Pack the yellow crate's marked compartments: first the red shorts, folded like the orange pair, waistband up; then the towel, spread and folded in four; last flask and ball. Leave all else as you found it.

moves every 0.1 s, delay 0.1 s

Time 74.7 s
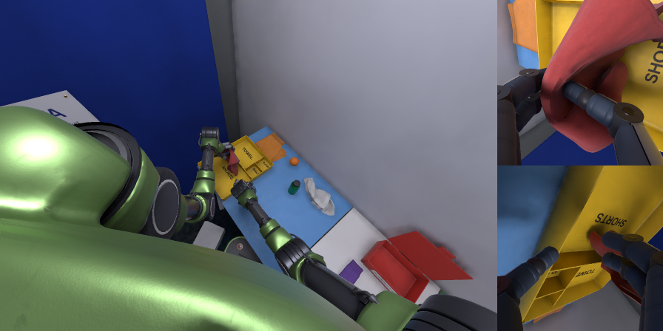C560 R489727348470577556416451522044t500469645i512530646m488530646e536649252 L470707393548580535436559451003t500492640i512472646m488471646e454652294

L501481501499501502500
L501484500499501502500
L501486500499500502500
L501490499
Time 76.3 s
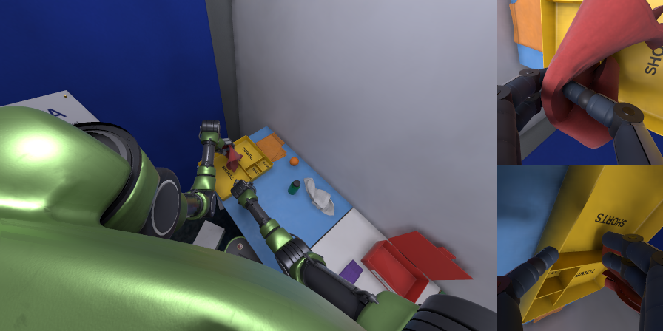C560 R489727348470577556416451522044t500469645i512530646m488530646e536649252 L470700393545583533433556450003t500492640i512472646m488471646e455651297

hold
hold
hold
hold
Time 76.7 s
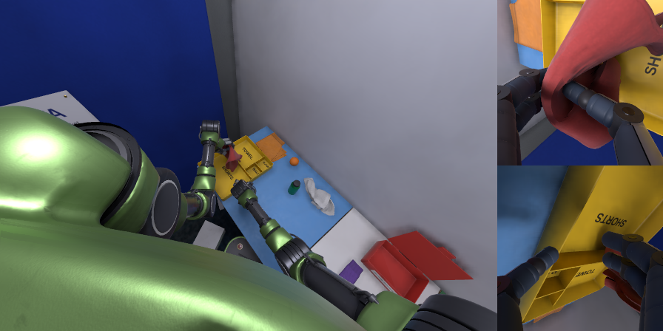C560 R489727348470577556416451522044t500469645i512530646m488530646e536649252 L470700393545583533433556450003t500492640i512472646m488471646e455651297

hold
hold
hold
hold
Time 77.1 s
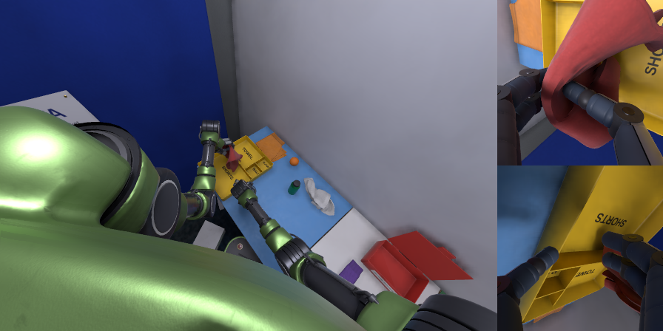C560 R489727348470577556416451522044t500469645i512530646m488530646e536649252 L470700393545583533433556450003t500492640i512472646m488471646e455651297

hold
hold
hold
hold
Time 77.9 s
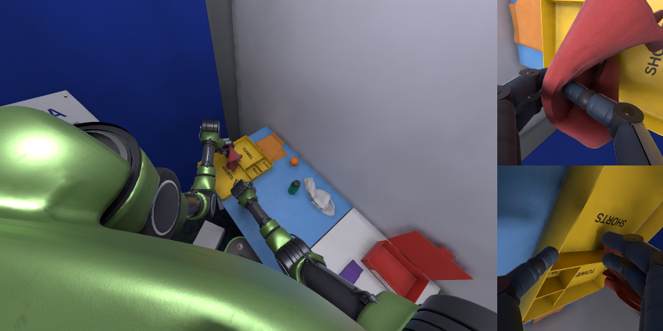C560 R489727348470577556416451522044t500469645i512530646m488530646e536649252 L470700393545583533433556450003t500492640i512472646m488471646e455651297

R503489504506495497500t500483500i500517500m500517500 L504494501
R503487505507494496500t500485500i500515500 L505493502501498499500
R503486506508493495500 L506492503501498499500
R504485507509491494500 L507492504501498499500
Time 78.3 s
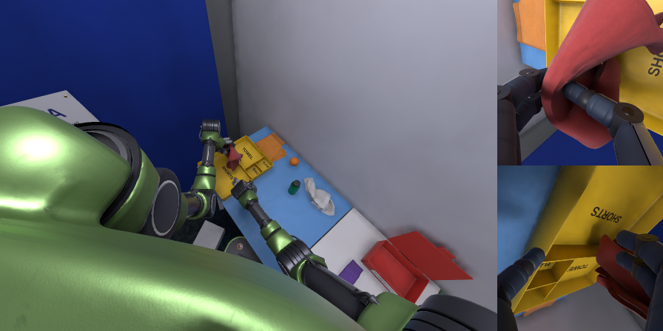C560 R490724350470575559413453515075t500453646i512545647m488545647e537650250 L471698394545582534435557450003t500492640i512472646m488471646e455651297

R504483509510490493500 L507492504501498499500
R504481510510490493500 L507492505502497499500
R504480510511490493500 L508493505502497498500
R505480510511489492500 L509493505502497498500
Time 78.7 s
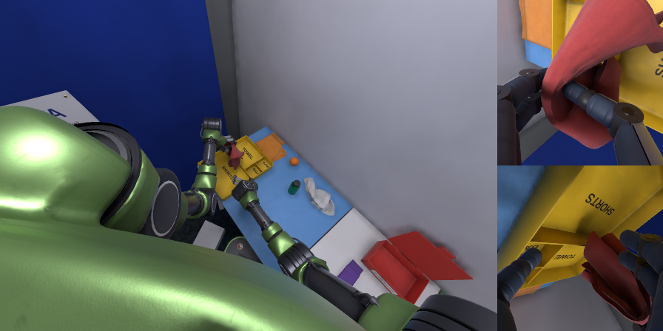C560 R491719353468571563409459501078t500451646i512547646m488547646e538651248 L473696396545581536437558449003t500492640i512472646m488471646e455651299

R505479510512489492500 L509494505501497498500
R505478511512488492500 L510495506501497499500
R505478511512488492500 L510496506
R505479511512488492500 L510497507500497500500
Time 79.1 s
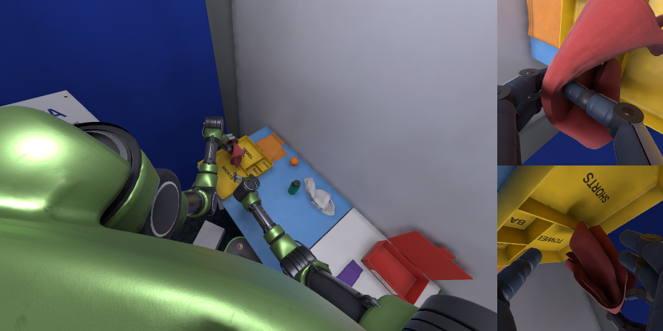C560 R492712357466565568407467485079t500451646i512547646m488547646e540652246 L476695398545580539439560448003t500492640i512472646m488471646e456650300

R505479511513489492500 L509497506
R505479511512489492500 L510498506500497500500
R505479510512489492500 L510498506
R505480510511489493500 L510498506500497500500
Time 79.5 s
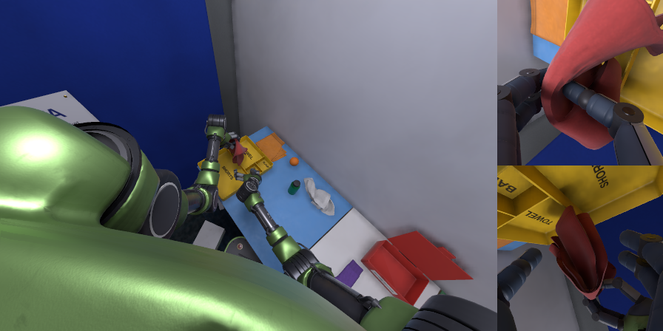C560 R494706361463560571407479470079t500451646i512547646m488547646e542652244 L478695401544580540441560446003t500492640i512472646m488471646e457650302

R505481509511490493500 L509497506
R505481509511490494500 L509498506500498501500
R504483508510491494500 L508498505500498501500
R504485507509492494500 L508498504
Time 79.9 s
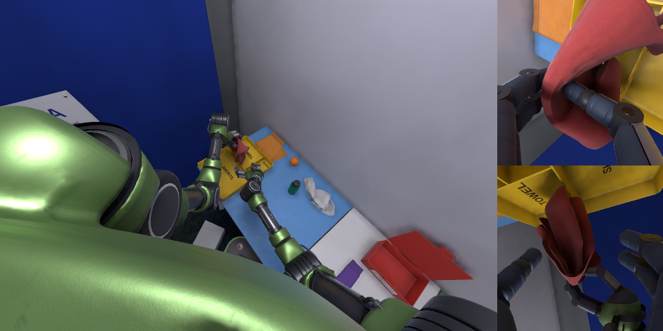C560 R495700365459554573410490457079t500451646i512547646m488547646e544653242 L481694403543581541442559444003t500492640i512472646m488471646e458649304

R503487506507493495500 L507498504500498500500
R503489505506494496500 L506499503
R502492503504496497500
R502495501
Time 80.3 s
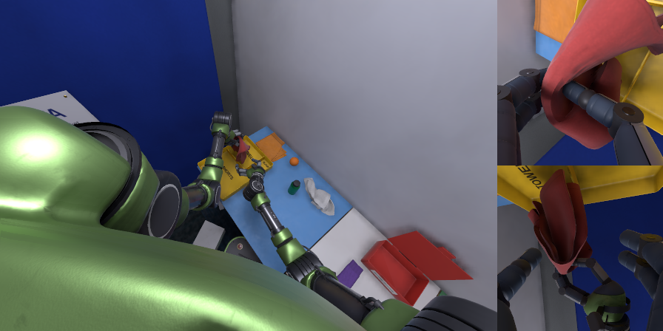C560 R496696367456551574413498450079t500451646i512547646m488547646e545653241 L483694405542581541443559443003t500492640i512472646m488471646e459648306

L501498499
hold
hold
hold
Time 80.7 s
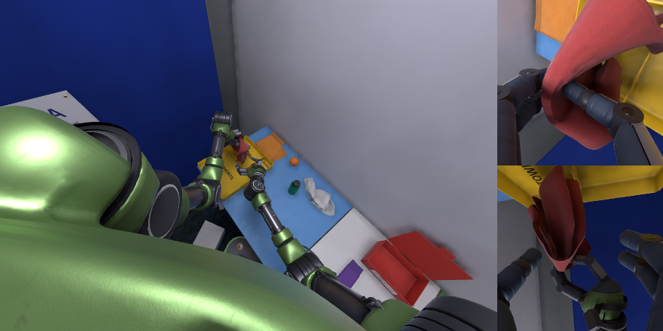C560 R496695367456551574414500449079t500451646i512547646m488547646e545653241 L483694405542581541443559443003t500492640i512472646m488471646e459648306

hold
hold
hold
hold
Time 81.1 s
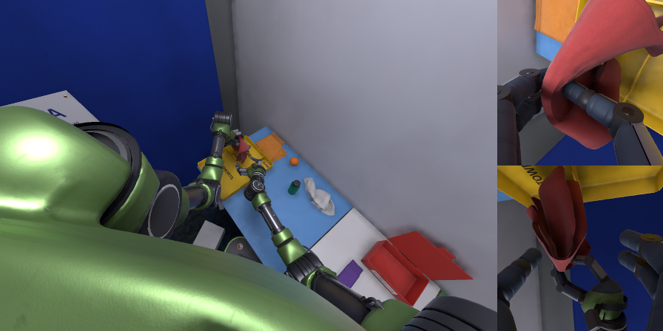C560 R496695367456551574414500449079t500451646i512547646m488547646e545653241 L483694405542581541443559443003t500492640i512472646m488471646e459648306

L501498498
hold
Rt500497500i500503500m500504500
R501499502t500493500i500507500m500507500
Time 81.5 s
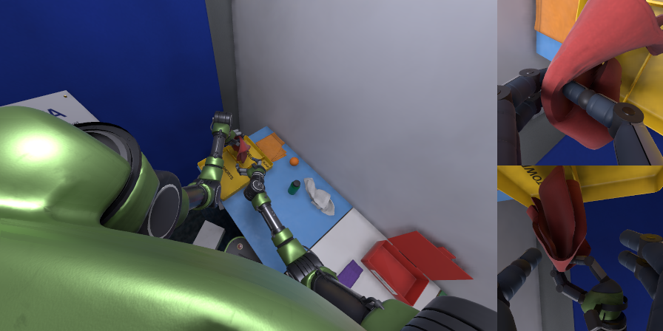C560 R496695367456551574414500449079t500451646i512547646m488547646e545653241 L484694405542581541443559443003t500492640i512472646m488471646e459648306

R502499506501499501500t500494500
R503499511
R504500514500499500500
R503499516500499500500
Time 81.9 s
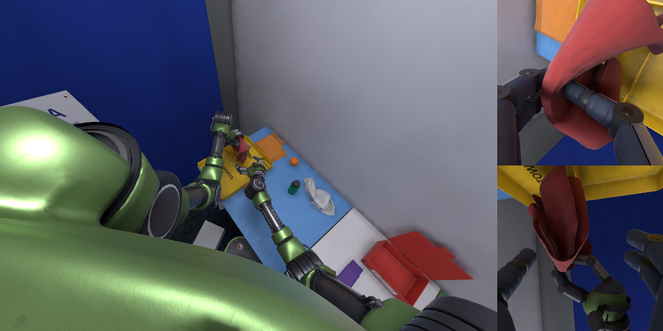C560 R496695370455550574414500448091t500445646i512554647m488554646e545653242 L484694405542581541443559443003t500492640i512472646m488471646e459648306

R503500518500499500500
R502500519500498500500
R500500520
R498500520
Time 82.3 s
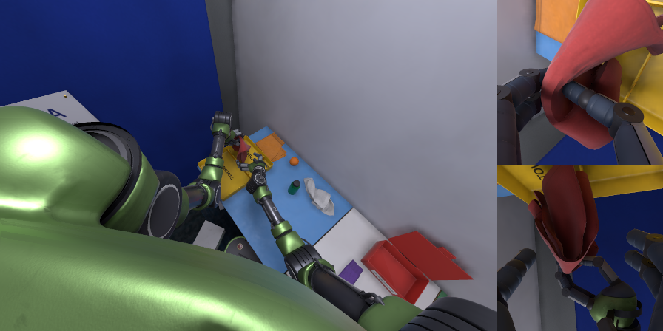C560 R497696376454550573415500447091t500445646i512554647m488554646e543652247 L484694405542581542443559443003t500492640i512472646m488471646e459648306

R495501520500499500500
R493501519
R492501518
R491502517
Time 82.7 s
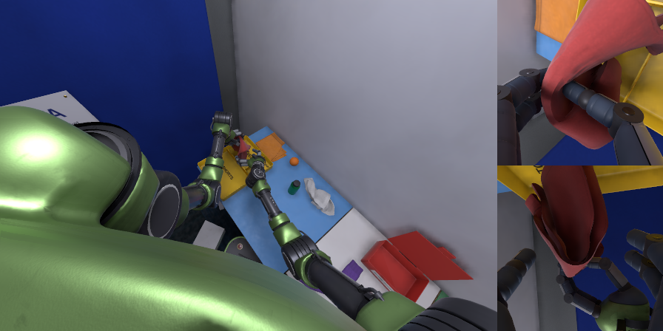C560 R495696382453550573416500446091t500445646i512554647m488554646e541649254 L484694405542581541443559443003t500492640i512472646m488471646e459648306

R491502517
R491502516
R491502514
R492502512
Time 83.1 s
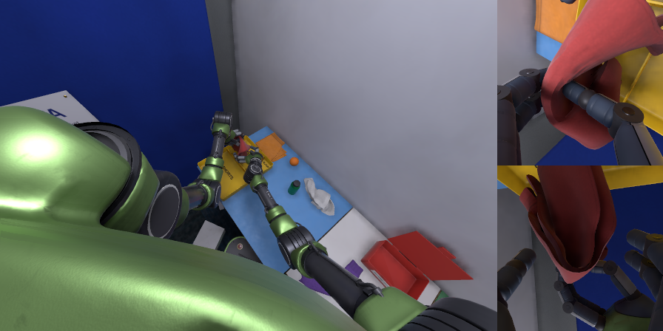C560 R492697388453550573416500446091t500445646i512554647m488554646e538646261 L484694405542581541443559443003t500492640i512472646m488471646e459648306

R493501510
R496500507
hold
hold
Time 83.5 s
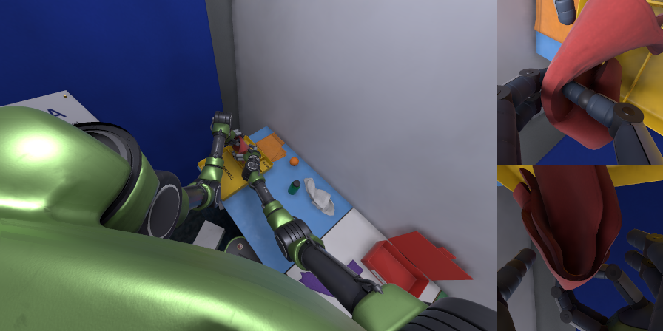C560 R490698391453550573416500446091t500445646i512554647m488554646e535643266 L484694405542581541443559443003t500492640i512472646m488471646e459648306

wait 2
Rt500505500i500495500m500495500
hold
Ri500495500m500495500
Rt500505500i500495500m500495500
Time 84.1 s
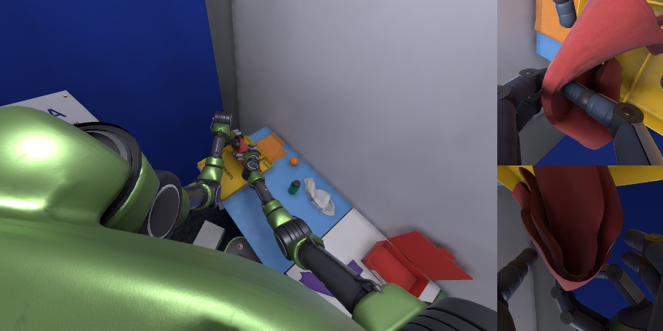C560 R490698392453550573416500446085t500448646i512551646m488550646e535643266 L484694405542581541443559443003t500492640i512472646m488471646e459648306

Rt500505500i500495500m500495500
Rt500505500i500495500m500495500
Rt500505500i500495500m500495500
Rt500505500i500495500m500495500
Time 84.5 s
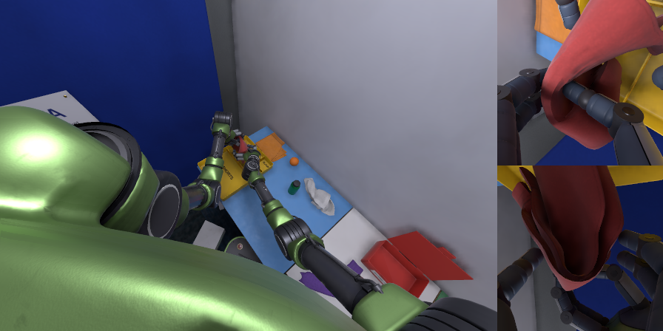C560 R490698392453550573416500446074t500454646i512545646m488545646e535643266 L484694405542581541443559443003t500492640i512472646m488471646e459648306

Rt500505500i500495500m500495500
Rt500505500i500495500m500495500
Rt500505500i500495500m500495500
Rt500505500i500495500m500495500
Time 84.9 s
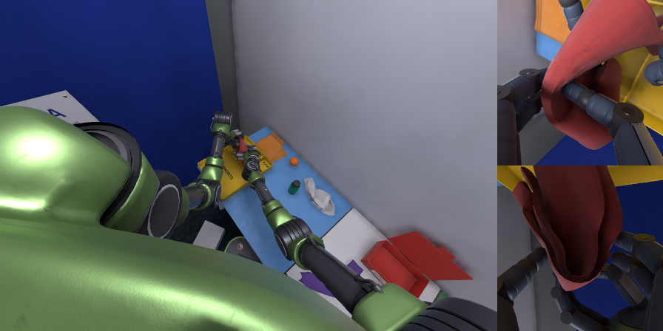C560 R490698392453550573416500446063t500460646i512540646m488539646e535643266 L484694405542581541443559443003t500492640i512472646m488471646e459648306

Rt500505500i500495500m500495500
Rt500505500i500495500m500495500
Rt500505500i500495500m500495500
Rt500505500i500495500m500495500
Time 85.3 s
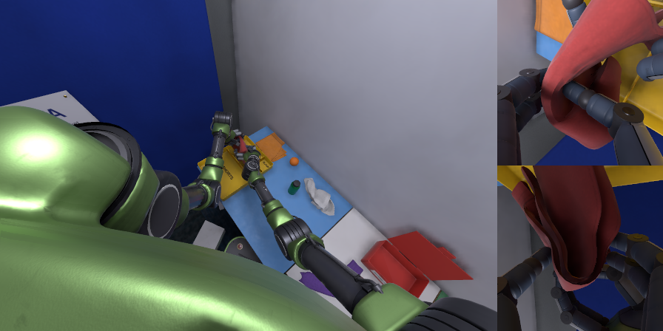C560 R490698392453550573416500446051t500465646i512534647m488534646e535643266 L484694405542581541443559443003t500492640i512472646m488471646e459648306

Rt500505500i500495500m500495500
Rt500505500i500495500m500495500
Rt500506500i500495500m500495500
Rt500506500i500495500m500495500
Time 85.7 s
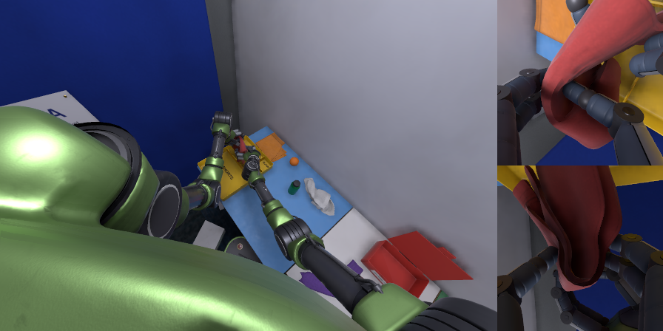C560 R490698392453550573416500446039t500471646i512528647m488528647e535643266 L484694405542581541443559443003t500492640i512472646m488471646e459648306

Rt500506500i500495500m500495500
Rt500506500i500495500m500495500
Rt500506500i500495500m500495500
Rt500506500i500495500m500495500
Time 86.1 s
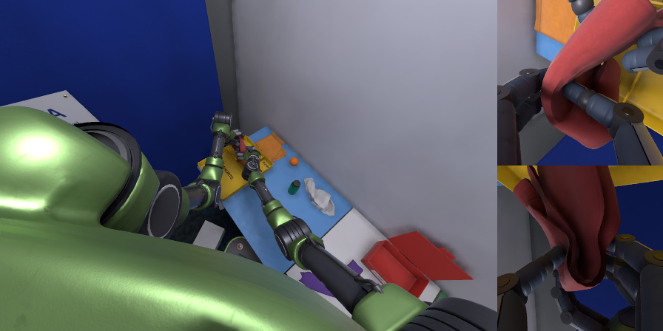C560 R490698392453550573416500446026t500478646i512522647m488522646e535643266 L484694405542581541443559443003t500492640i512472646m488471646e459648306

Rt500506500i500495500m500495500
Rt500506500i500495500m500495500
Rt500506500i500495500m500495500
Rt500506500i500495500m500495500
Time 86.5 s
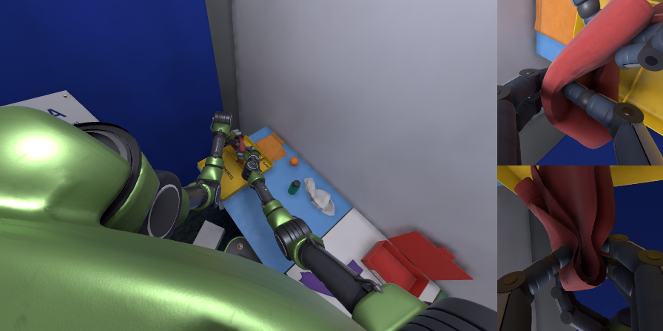C560 R490698392453550573416500446014t500485646i512517647m488516647e535643266 L484694405542581541443559443003t500492640i512473646m488471646e459648306

Rt500506499i500495500m500495500
Rt500507499i500494500m500495500
Rt500507499i500494500m500494500
Rt500502499i500493499m500493499
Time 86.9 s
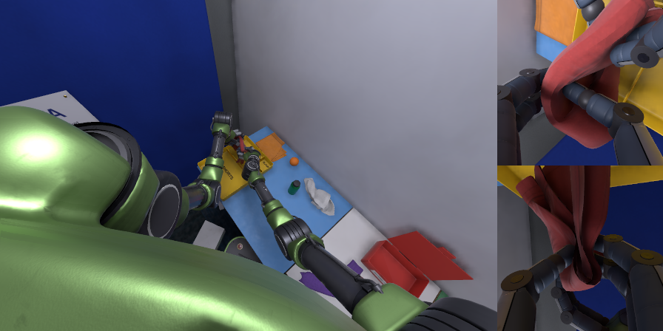C560 R490698392453550573416500446006t500490646i512513647m488512647e535643266 L484694405542581541443559443003t500492640i512473646m488471646e459648306

Ri500492499m500492499
Ri500492499m500492499
Ri500492499m500492499
Ri500491498m500491498
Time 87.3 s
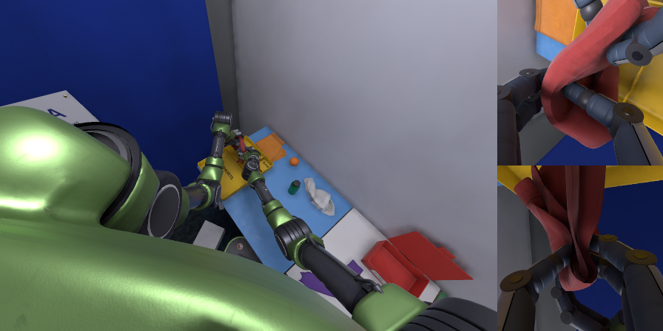C560 R490698392453550573416500446005t500487647i512509648m488509648e535643266 L484694405542581541443559443003t500492640i512473646m488471646e459648306

Rt500513495i500491496m500491496
Rt500523490i500485492m500484492
Rt500530484i500479488m500479488
hold
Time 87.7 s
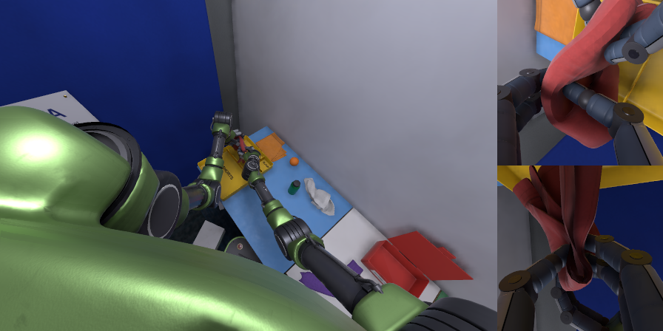C560 R490698392453550573416500446003t500486647i512507648m488507648e535643266 L484694405542581541443559443003t500492640i512473646m488471646e459648306

hold
Rm500479489
hold
hold
hold
hold
hold
hold
hold
R501499499
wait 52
R501498498500499500500 L500499498
R501498497499499499500 L499499496500501500500
R501497496498498498500 L498499495500502500500
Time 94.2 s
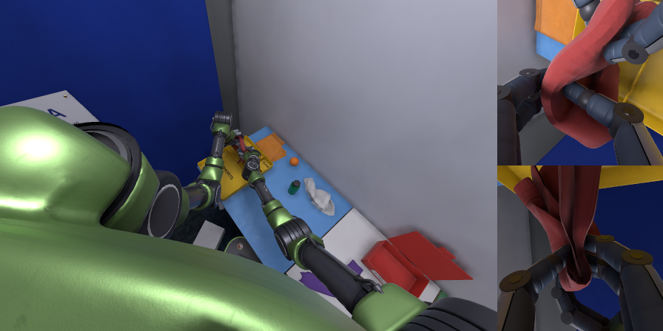C560 R490698392453551572416500446002t500487647i512506648m488507648e535643266 L484694405542581541443559443003t500492640i512473646m488471646e459648306

R500496495497498497500 L497499494501502499500
R501495494496498497500 L497499493501503499500
R501495494495498497500 L497499492501503499500
R501494494495497497500 L497499492501503499500
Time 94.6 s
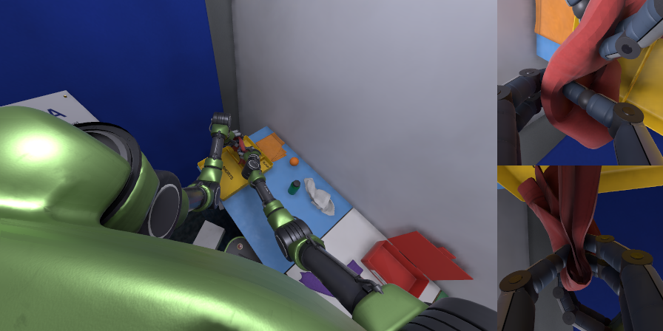C560 R490697391453554570417500444002t500487647i512506648m488507648e536643266 L483694403544580541442560445003t500492640i512472646m488471646e459648305

R501494493495497496500 L497499492501504499500
R501494493495497496500 L496499492501504499500
R501494493494497496500 L496499491501504499500
R501494493494497496500 L496499491501504499500
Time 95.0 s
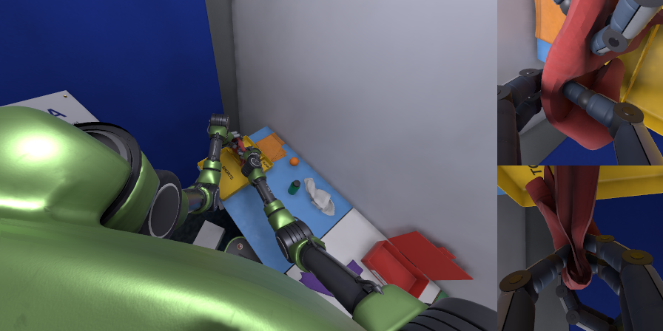C560 R491696389453560565419501441002t500487647i512506648m488507648e536644265 L481694401546579540440561448003t500492640i512472646m488471646e458649303

R501494493494497496500 L496499491501504499500
R501494493494497496500 L496499491501504499500
R501494493495497496500 L496500491502504499500
R501494493495496496500 L496500491502504499500
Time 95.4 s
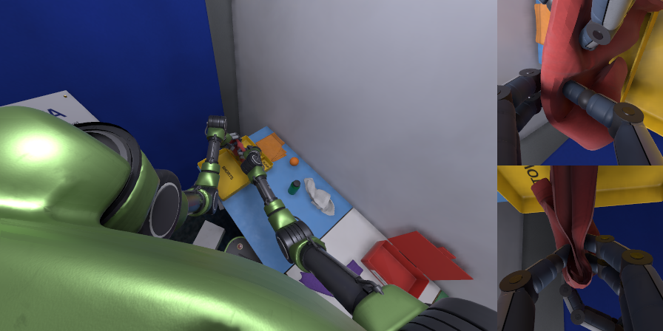C560 R491695387454566559421500439002t500487647i512506648m488507648e537644264 L480694399549579538439562451003t500492640i512472646m488471646e457650300

R501494493495496496500 L497499492501504499500
R501495494495497496500 L497499493501503499500
R501495495496498497500 L497499493501503499500
R500495495496498497500 L497499494
